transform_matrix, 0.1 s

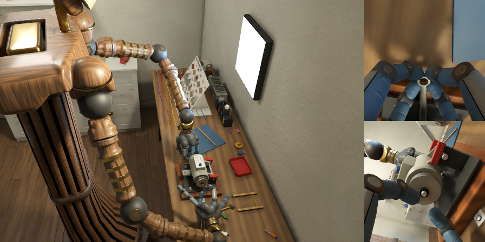R 528 -343 927, 19 98 1, -41 9 -91, 25, tips 0 -22 163, 146 0 157, 0 23 163, -146 0 158. L 555 -46 867, 2 -15 -99, 64 76 -10, 14, tips 0 16 177, 17 1 176, 3 -18 177, -16 2 177. Base. Camera 75 -1170 2166, 27 72 -64, 94 -34 2
right matrix: 0.892 -0.409 0.194 0.528 -0.173 0.088 0.981 -0.343 -0.418 -0.908 0.007 0.927; gripper: 0.025; thumb: 0.000 -0.022 0.163; index: 0.146 0.000 0.157; middle: 0.000 0.023 0.163; ring: -0.146 0.000 0.158
left matrix: -0.769 0.638 0.018 0.555 0.630 0.763 -0.148 -0.046 -0.108 -0.103 -0.989 0.867; gripper: 0.014; thumb: 0.000 0.016 0.177; index: 0.017 0.001 0.176; middle: 0.003 -0.018 0.177; ring: -0.016 0.002 0.177
base: 0.000 0.000 0.000

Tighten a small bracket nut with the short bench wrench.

right thumb: 0.000 -0.023 0.163; index: 0.147 0.000 0.158; middle: 0.000 0.022 0.163; ring: -0.145 0.000 0.158
left matrix: -0.767 0.641 0.019 0.553 0.631 0.759 -0.162 -0.053 -0.118 -0.112 -0.987 0.870; gripper: 0.000; thumb: 0.000 -0.009 0.159; index: -0.016 0.000 0.151; middle: 0.000 0.020 0.149; ring: 0.020 0.000 0.150
